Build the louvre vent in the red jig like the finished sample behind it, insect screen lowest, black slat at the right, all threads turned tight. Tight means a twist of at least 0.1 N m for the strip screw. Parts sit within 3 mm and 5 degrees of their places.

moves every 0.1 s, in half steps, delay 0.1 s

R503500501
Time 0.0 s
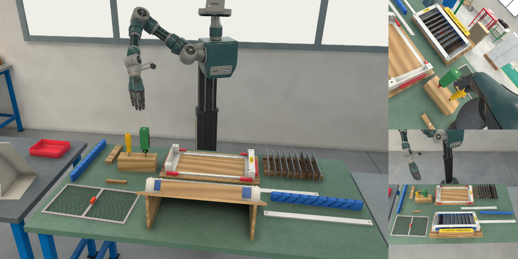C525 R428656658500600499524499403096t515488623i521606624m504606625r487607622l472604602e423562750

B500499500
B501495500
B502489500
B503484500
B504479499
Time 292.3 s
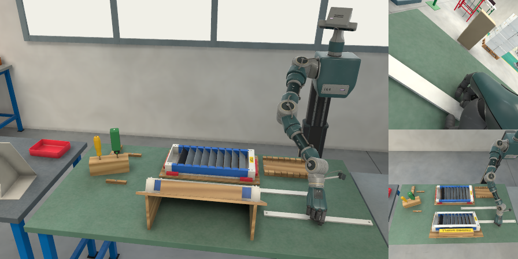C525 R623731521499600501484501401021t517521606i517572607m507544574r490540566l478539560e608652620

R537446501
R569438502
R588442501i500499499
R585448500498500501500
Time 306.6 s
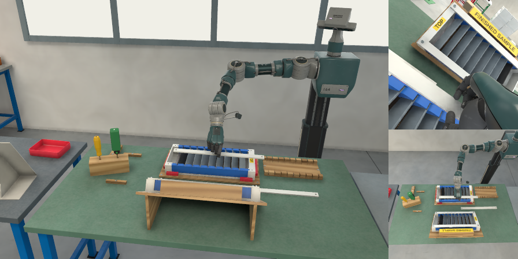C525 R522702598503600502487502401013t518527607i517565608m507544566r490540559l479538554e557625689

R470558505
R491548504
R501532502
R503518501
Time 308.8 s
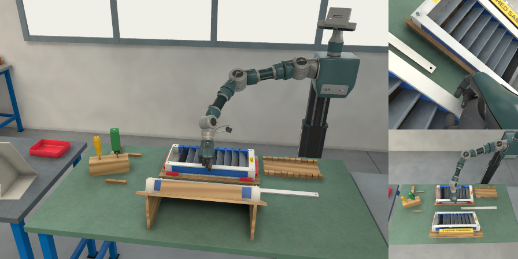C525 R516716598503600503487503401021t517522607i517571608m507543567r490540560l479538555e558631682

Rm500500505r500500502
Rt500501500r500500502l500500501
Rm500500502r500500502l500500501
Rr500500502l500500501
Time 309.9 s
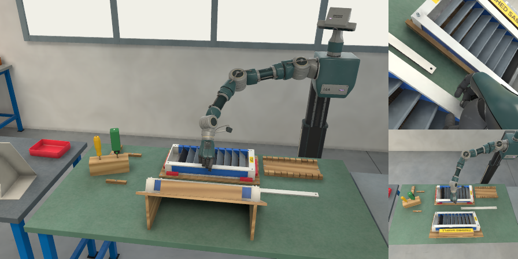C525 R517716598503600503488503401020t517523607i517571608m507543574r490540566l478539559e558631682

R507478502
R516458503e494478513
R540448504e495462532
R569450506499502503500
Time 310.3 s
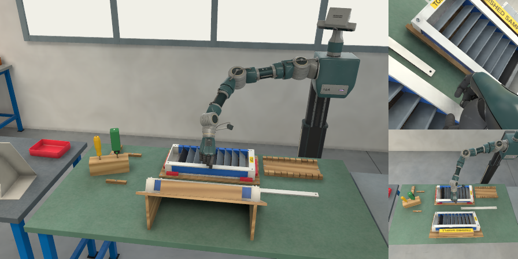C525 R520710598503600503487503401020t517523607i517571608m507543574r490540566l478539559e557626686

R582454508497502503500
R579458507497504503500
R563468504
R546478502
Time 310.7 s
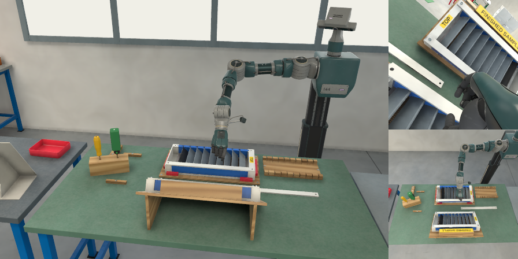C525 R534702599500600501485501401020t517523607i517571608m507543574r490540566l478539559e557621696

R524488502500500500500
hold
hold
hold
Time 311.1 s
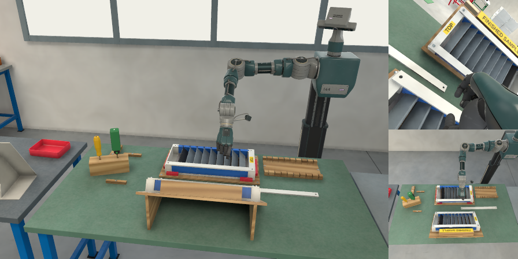C525 R537701599500600501485501401020t517523607i517571608m507543574r490540566l478539559e557620697

R527504492t500499500i500501500
R551508481
R578512469
R592514461
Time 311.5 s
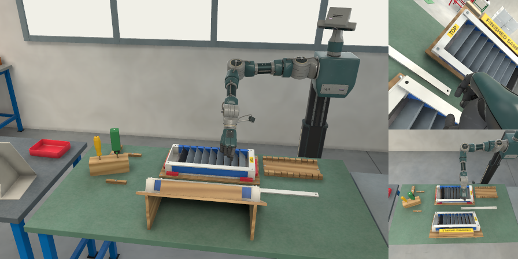C525 R545702595500600501485501401021t517522607i517572608m507543574r490540566l478539559e556621694

R600516458
R600518458
R600518458
R600518458
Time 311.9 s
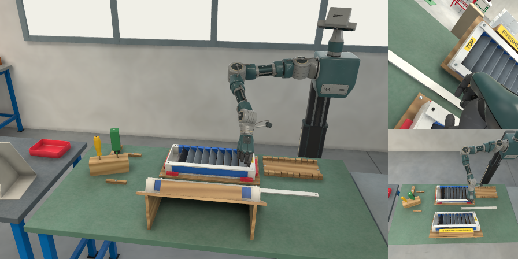C525 R565706586500600501485501401021t517522607i517572608m507543574r490540566l478539559e557625686

R600516458498498501500e508522441
R600516458
R599516456
R598518459
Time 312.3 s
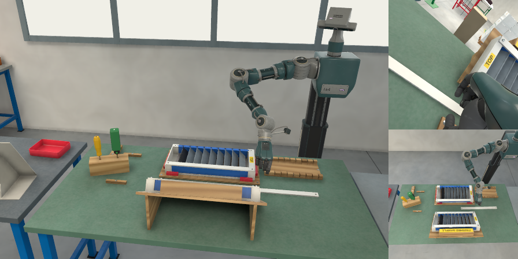C525 R585710577500600500486500401021t517522607i517572608m507543574r490540566l478539559e559631673

R596518460
R592516461
R574512470e525524446
R550508479e518512461
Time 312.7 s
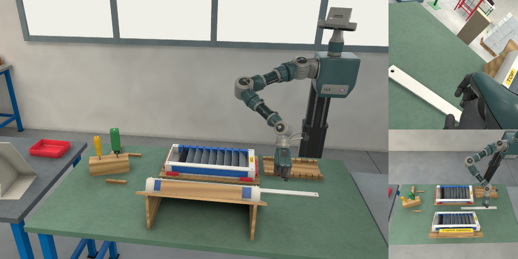C525 R603714569500600501486501401021t517522607i517572608m507543574r490540566l478539559e564637660

R524502491
hold
hold
R503498501
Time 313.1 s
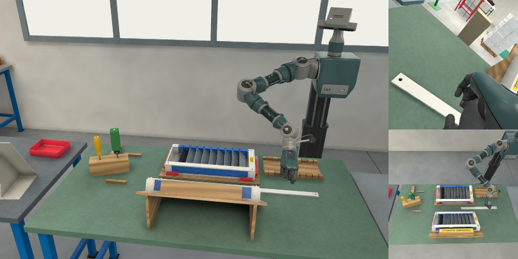C525 R606714568500600500486500401021t517522607i517572608m507543574r490540566l478539559e566638658

R500500500
R481506501
R456514503
R429524503
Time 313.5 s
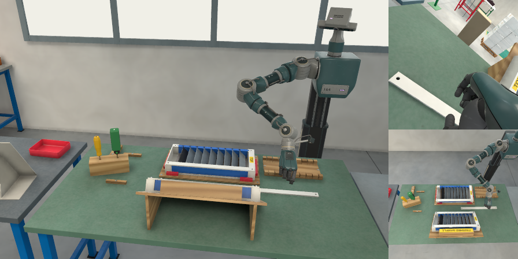C525 R602716568500600501486501401021t517522607i517572608m507543574r490540566l478539559e565638659

R414532504498502501500
R420540502
R439544503
R467548502
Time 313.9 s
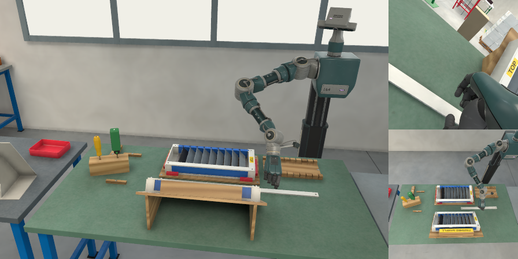C525 R586724568500600500485500401021t517522607i517572608m507543574r490540566l478539559e564639663

R490544502
R503534501
R503520501e505506492
R503510503
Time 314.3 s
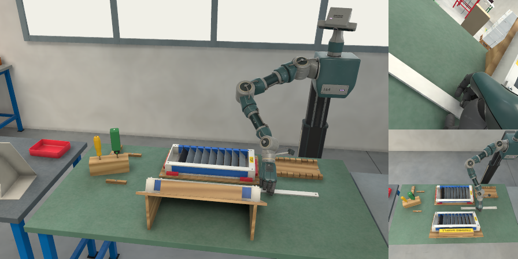C525 R584731568500600500485500401021t517522607i517572608m507543574r490540566l478539559e565642661

hold
hold
Rt500503500i500497501
Rt500505500i500495501
hold
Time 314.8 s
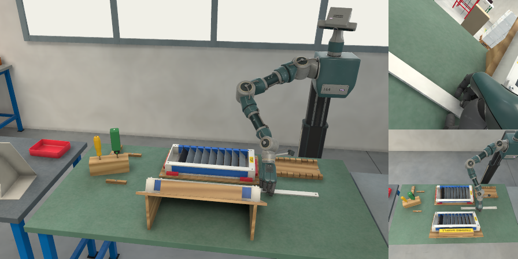C525 R584731568500600499485499401017t517524607i517570608m507543574r490540566l478539559e565641661

Ri501495500
Ri501495500
Rt500497500i500499500
Rt501504498i501495498m500500499r500500499l501500499
Rt501511496i502489495m500500497r500500497l501500497
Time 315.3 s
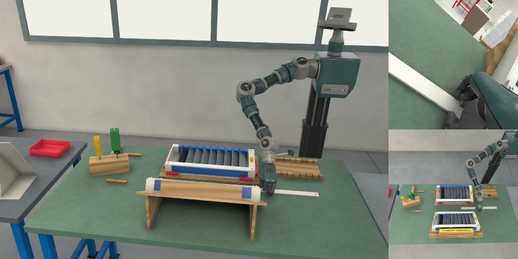C525 R584731568500600499485499401014t517526606i518566607m507543574r490540566l479539559e565642661

Rt502516494i503486493
Rm500500497r500500497l501500497
Rt501517493i502483492m500500497r500500497l501500498
Rm500500497l500500498
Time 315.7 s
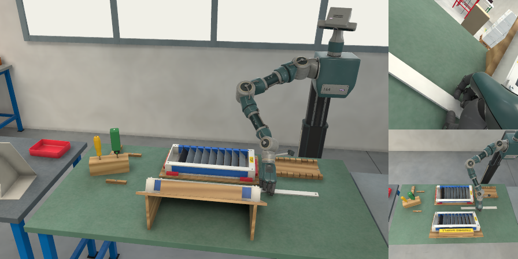C525 R584731568500600500485500401013t517527606i518566607m507543570r490540562l479539556e565642661

Ri503483492m500500497r500500497l500500498
Rm500500497l501499499
hold
hold
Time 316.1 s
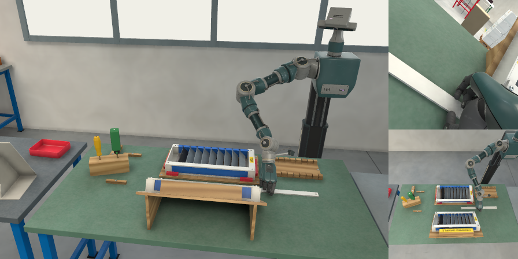C525 R584731568500600500485500401012t517527606i518566608m507543566r490541559l479538554e565641661

Rr500501499
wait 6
R501474504
R503444507
R503408514
R502394529
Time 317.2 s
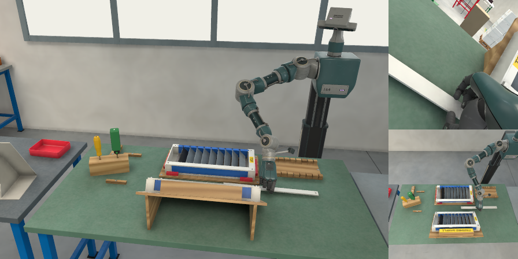C525 R584724569500600500485500401012t517527607i518565608m507543566r490541559l479538554e563637664

R485402552
R468426574
R453450592
R447462599
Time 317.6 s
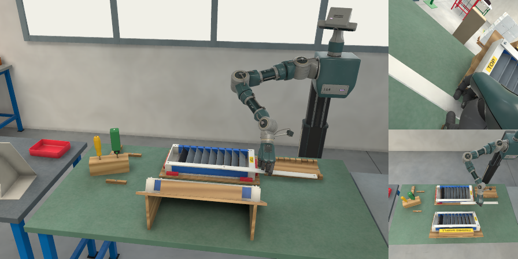C525 R580707580499600499485499401012t517527607i518565608m507543566r490541559l479538554e557627681

R446470601
R446472601
R446472601
R444470602
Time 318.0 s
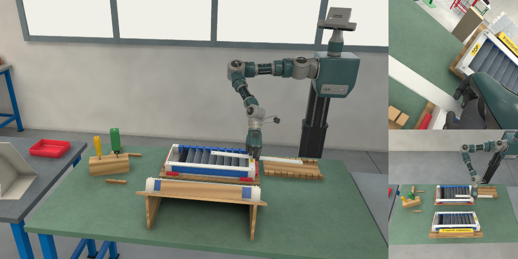C525 R568701600499600499485499401012t517527607i518565608m507543566r490541559l479538554e557618702

R446470601e522460599
R445470599
R445472599
R444472600
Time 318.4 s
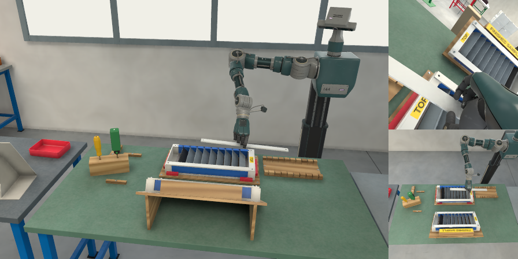C525 R556695621499600499485499401012t517527607i518565608m507543566r490541559l479538554e563610722

R445470599500498500500e540470573
R450472594e542486572
R460478577
R473484553
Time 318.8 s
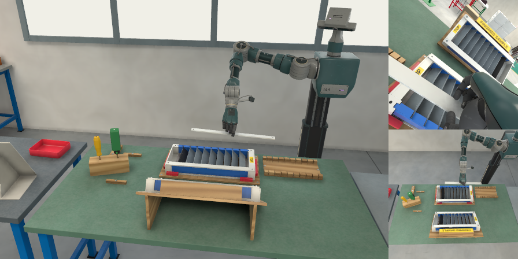C525 R544690641499600499486499401012t517527607i518565608m507543566r490541559l479538554e571605736

R488490526
R496496508
hold
hold
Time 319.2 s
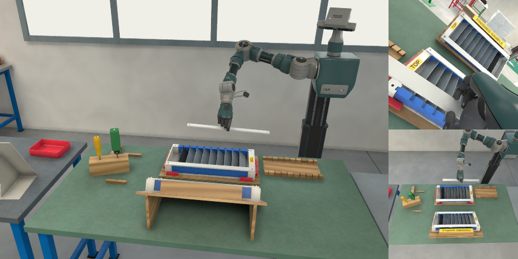C525 R541688646500600499486499401012t517527607i518565608m507543566r490541559l479538554e573605739

hold
hold
hold
R501500497
hold
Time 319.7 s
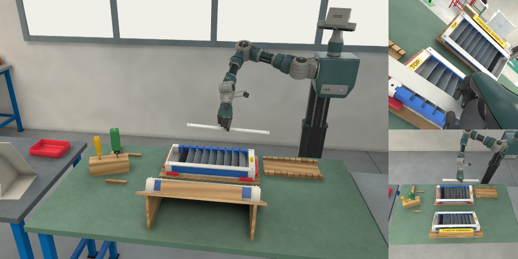C525 R541688646500600499486499401012t517527607i518565608m507543566r490541559l479538554e572605739

hold
hold
R487516499502500499500
R468536499501500497500
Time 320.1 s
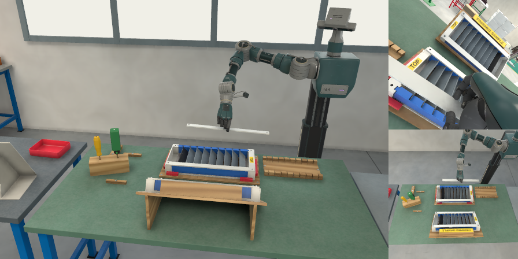C525 R540689646500600500486500401012t517527607i518565608m507543566r490541559l479538554e572606738

R446560499502502495500
R436570500502502495500
R436574500502500495500
R445570501500500496500
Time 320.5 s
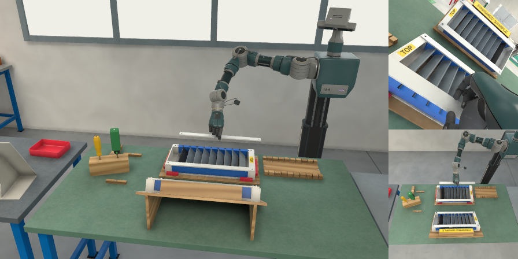C525 R528704646504600501486502401012t517527607i518565608m507543566r490541559l479538554e566615730

R468560501
R488548502
R501532502501500502500
R504520500
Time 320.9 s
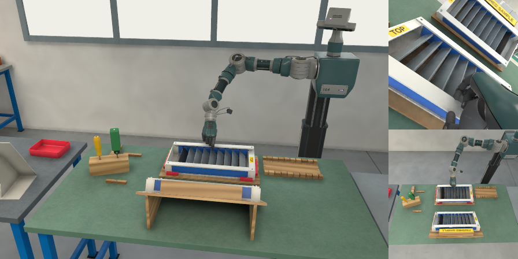C525 R523715646505600501486502401012t517527607i518565608m507543566r490541559l479538554e563620724

hold
hold
R503498501
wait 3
R504500500
hold
hold
R502494499
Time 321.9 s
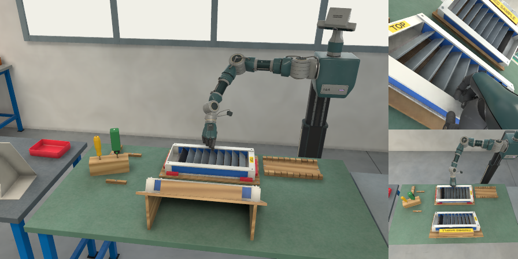C525 R523716646505600501485502401012t517527607i518565608m507543566r490541559l479538554e563621723

R500488500500502500500
R500494500
R504504500
hold
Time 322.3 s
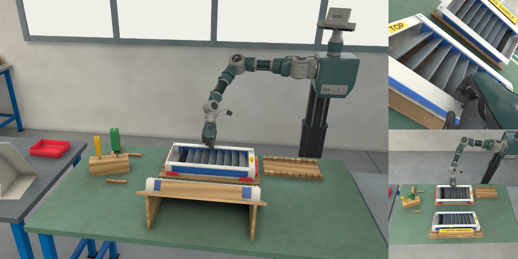C525 R523716646505600501485502401012t517527607i518565608m507543566r490541559l479538554e563620723

R504500499
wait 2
R502502499t500509496i501491496l500500501
Rt500499500i500499500l500500501
Ri500501500l501500500
Rt500498500i500502500l500500499
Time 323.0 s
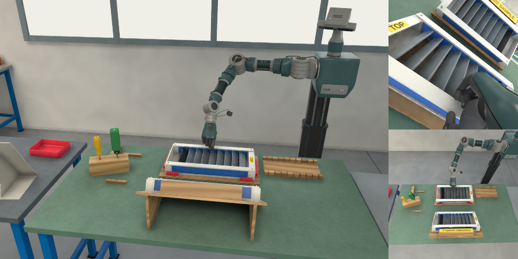C525 R523716646505600501485502401013t517526607i517565608m507543566r490541559l479538554e563621723

Rt500497500i500503500
Ri500503500
Rt499496500i500504500l501500500
R504496500t499498500m500500503r500500502l501500502
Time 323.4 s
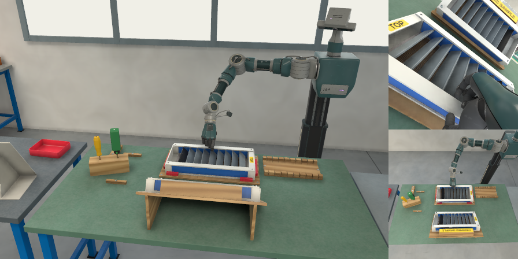C525 R522716646505600501485502401018t517523607i517569608m507543566r490541558l479538553e563621723

Ri499502500m500500506r500499504
Rt500501500m500500506l500501504
Rm500500505r500499503l500500503
Rr500500502l500500503
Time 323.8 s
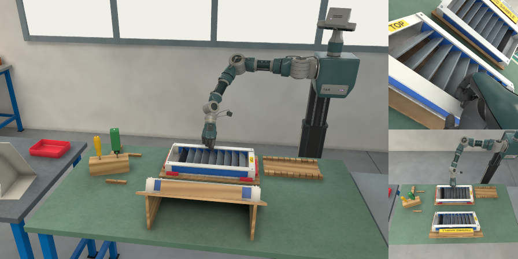C525 R523716646505600501485502401021t516522607i517571608m507543572r490540562l479539557e563621723

Rr500500502
Rr500500502
Rl500501501
Rr500501501
Rr500501501
R504498500
hold
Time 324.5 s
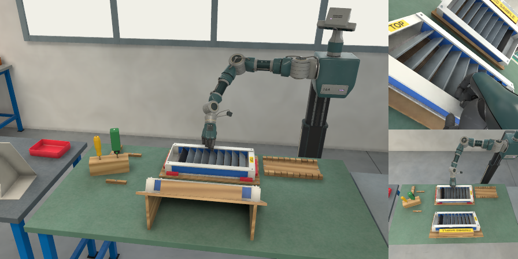C525 R523716646505600501485502401020t517522607i517571608m507543574r490540566l479539560e563621723

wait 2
R509478501
R517458500
R544448505500500504500
R570452506498500505500
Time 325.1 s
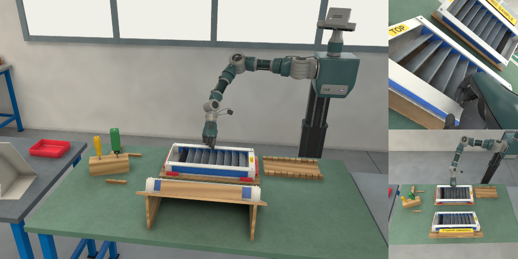C525 R525711646505600501484502401020t517522607i517571608m507543574r490540566l479539560e565617727

R584456507498500507500
R582460503498500505500
R566468501498500505500
R547478500
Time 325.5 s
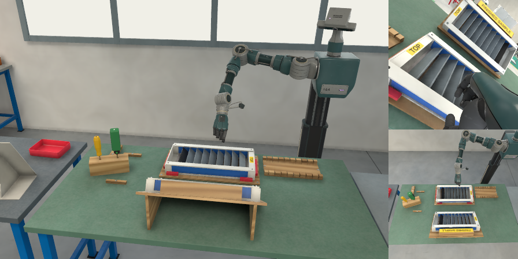C525 R540703647500600499485499401020t517522607i517571608m507543574r490540566l479539560e569606733

R523490500
R510496498
hold
hold
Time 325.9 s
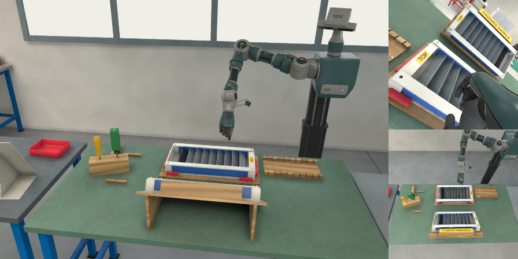C525 R544701647499600499485499401020t517522607i517571608m507543574r490540566l479539560e569603733

hold
hold
R504500499
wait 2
B500499499
B500496498
B500492497
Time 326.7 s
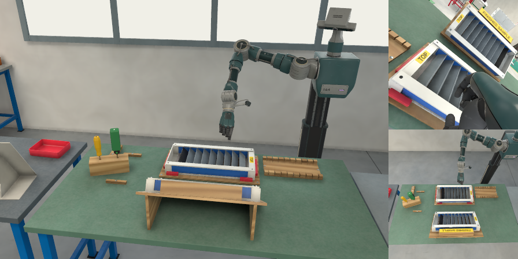C525 R544701647499600499484499401020t517522607i517571608m507543574r490540566l479539560e569603734

B500488495
B501484493
R502500499 B501480491
B501476490
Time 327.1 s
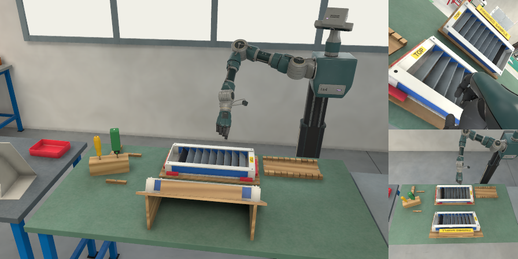C525 R538701650499600499483499401020t517522607i517571608m507543574r490540566l479539560e564604736

B500472489
B501468487
B501465485
B501463484
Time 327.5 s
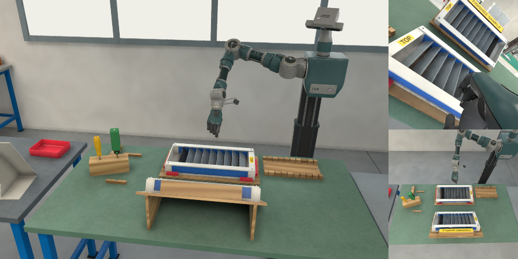C525 R525701657499600499480499402020t517522607i517571608m507543574r490540566l479539560e552604743

B500460483
B501458482
B501455481
B501454480
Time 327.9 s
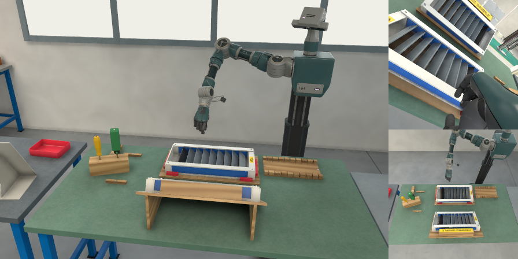C525 R506701667499600499475499403020t517522607i517571608m507543574r490540566l479539560e538604752

B501452480
B501451479
B501450479
B501449478
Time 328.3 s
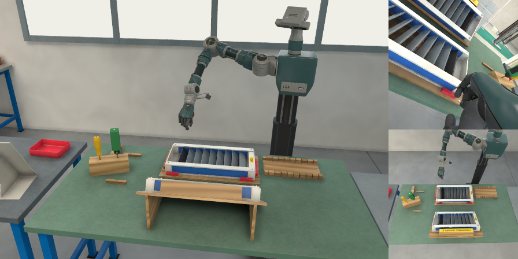C525 R485701680499600499469499405020t517522607i517571608m507543574r490540566l479539560e522604763

B501449478
B501449479
B500450479
B500451479
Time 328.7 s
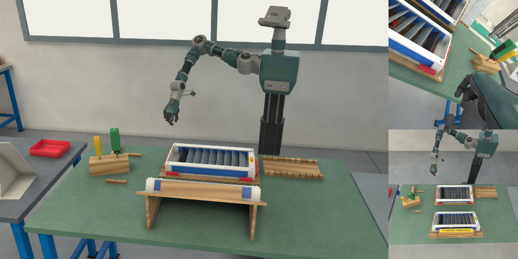C525 R463701696499600499463499407020t517522607i517571608m507543574r490540566l479539560e505604776

B501453479
B501455481
B501456482
B501458482
